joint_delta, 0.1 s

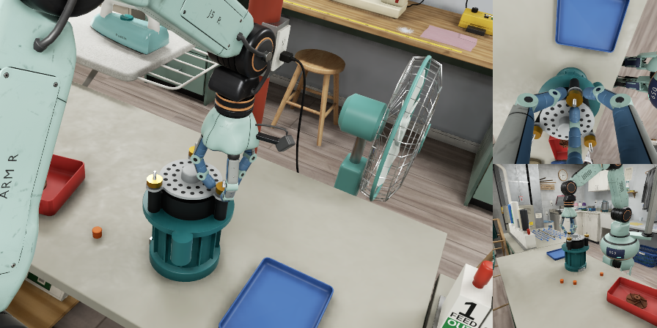R joints 32 12 105 6 55 -169, 375 -231 216, 0 -1 -100, -70 72 -1, 30, tips 0 -23 147, 20 12 146, -20 11 147. Torso joints 248. Base. Camera -286 -227 733, 82 -4 -58, 4 -99 13

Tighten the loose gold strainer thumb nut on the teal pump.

R500499502501498500501t500500500i500500500m500500500 B500500500
